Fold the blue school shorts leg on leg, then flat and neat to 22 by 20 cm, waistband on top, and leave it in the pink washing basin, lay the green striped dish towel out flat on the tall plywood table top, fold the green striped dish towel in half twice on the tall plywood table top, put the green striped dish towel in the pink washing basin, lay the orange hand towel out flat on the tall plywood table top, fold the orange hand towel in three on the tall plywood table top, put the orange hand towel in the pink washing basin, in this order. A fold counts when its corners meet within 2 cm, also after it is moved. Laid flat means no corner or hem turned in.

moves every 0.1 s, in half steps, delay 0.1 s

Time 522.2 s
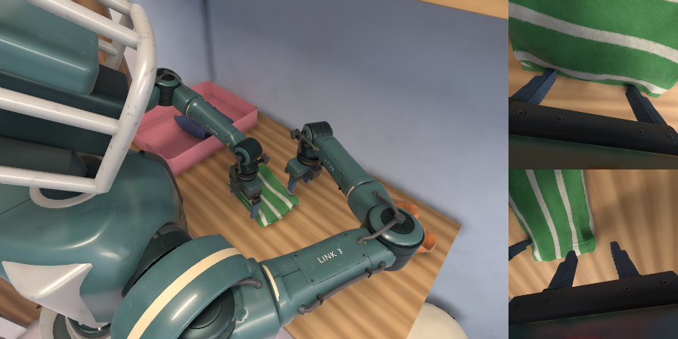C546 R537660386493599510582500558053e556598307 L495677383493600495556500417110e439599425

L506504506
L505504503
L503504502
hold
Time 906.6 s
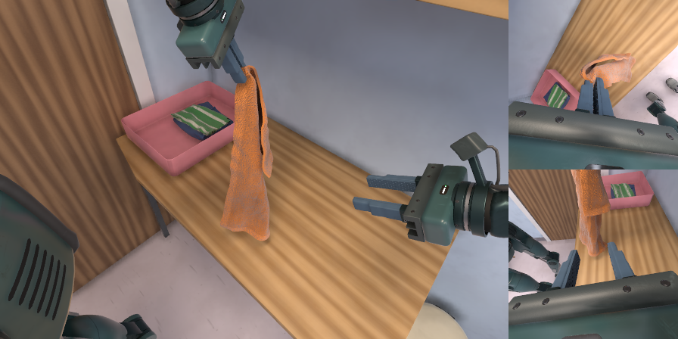C546 R547587322435550558562491578045e544548227 L496554359537587531471543414004e409513375

R500492500
hold
L500498500
hold
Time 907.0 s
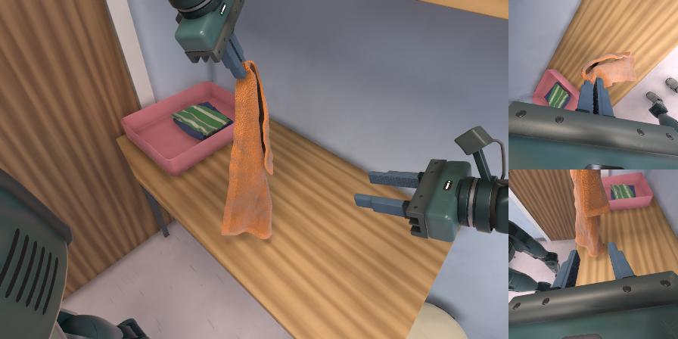C546 R548586322435550558562491578045e545547227 L496553359537588531471543414004e409512376

hold
hold
hold
hold
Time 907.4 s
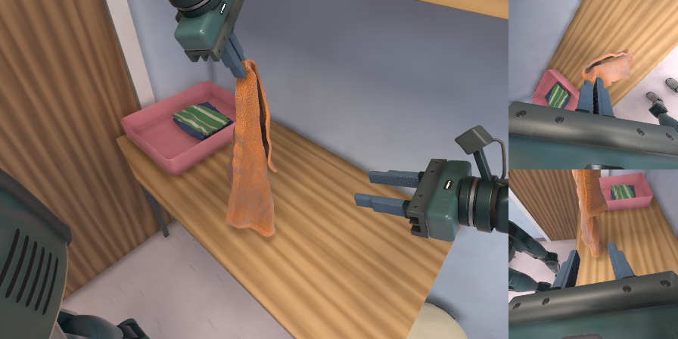C546 R547586322435550558562491578045e545547227 L496553359537587531471543414004e409512376

hold
hold
hold
hold
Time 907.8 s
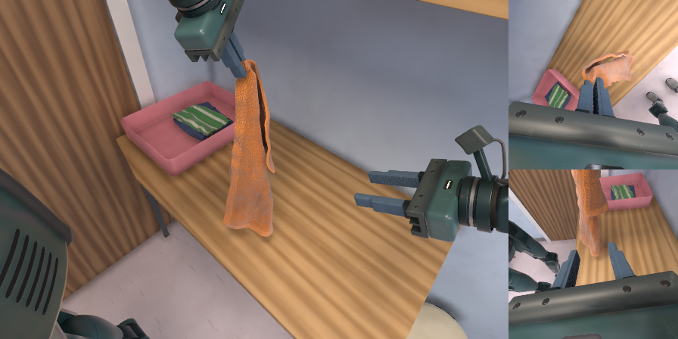C546 R547586322435550558562491578045e544547227 L496553359537587531471543414004e409512376

hold
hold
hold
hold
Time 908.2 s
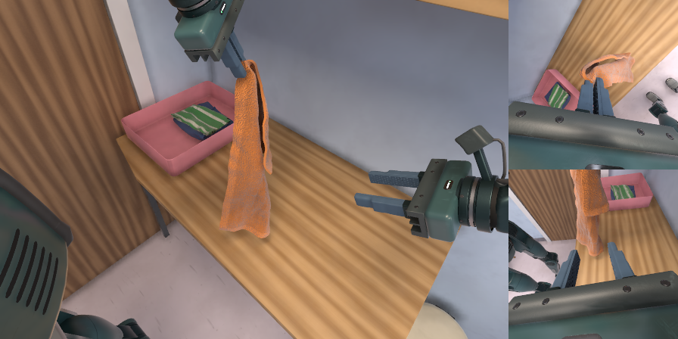C546 R547586322435550558562491578045e544547227 L496553359537587531471543414004e409512376

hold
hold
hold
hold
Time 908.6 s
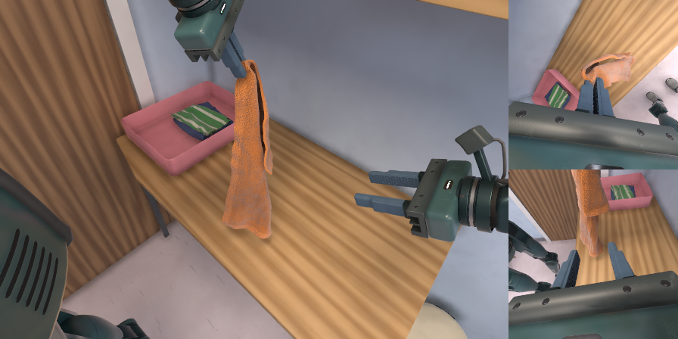C546 R547586322435550558562491578045e544547227 L496553359537587531471543414004e409512376

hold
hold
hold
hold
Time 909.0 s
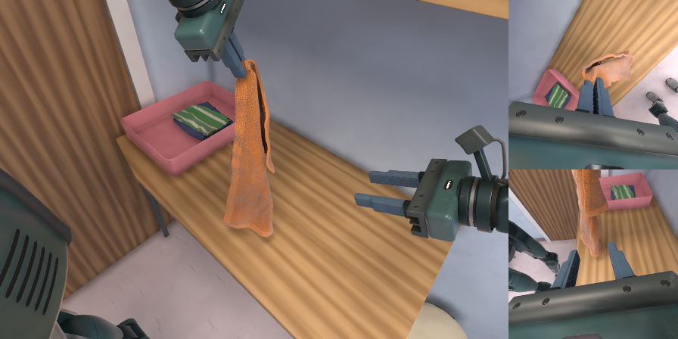C546 R547586322435550558562491578045e544547227 L496553359537587531471543414004e409512376

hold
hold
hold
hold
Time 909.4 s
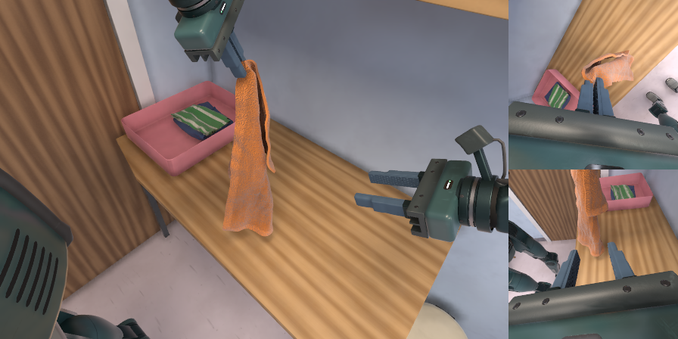C546 R547586322435550558562491578045e544547227 L496553359537587531471543414004e409512376

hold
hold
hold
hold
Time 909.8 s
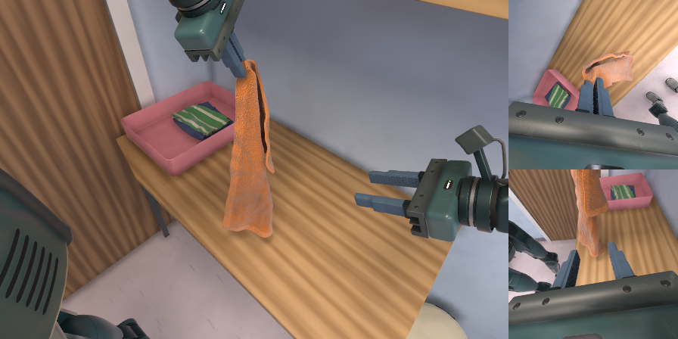C546 R547586322435550558562491578045e544547227 L496553359537587531471543414004e409512376

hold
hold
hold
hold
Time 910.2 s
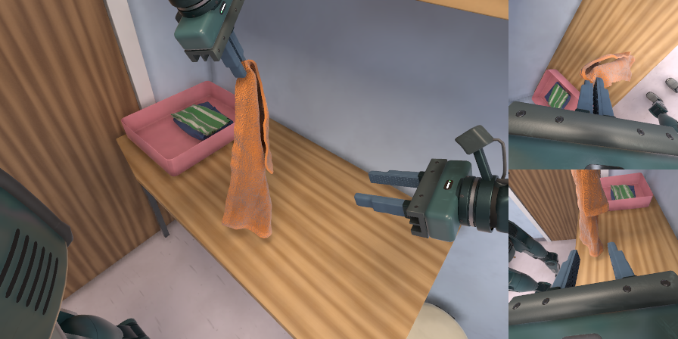C546 R547586322435550558562491578045e544547227 L496553359537587531471543414004e409512376

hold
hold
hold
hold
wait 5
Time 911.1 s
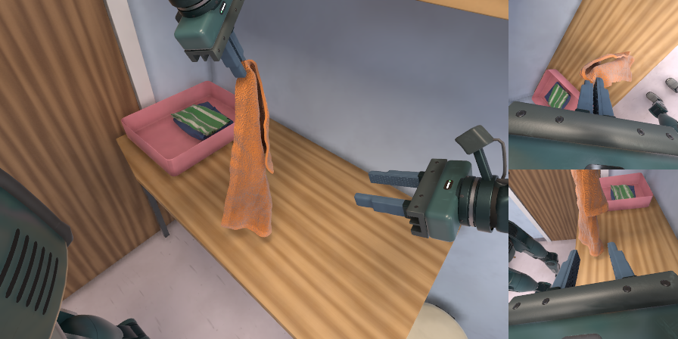C546 R547586322435550558562491578045e544547227 L496553359537587531471543414004e409512376

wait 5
R493504500502506501500
R484508504503512502500
R473514507507518504500
R464516509509524505497
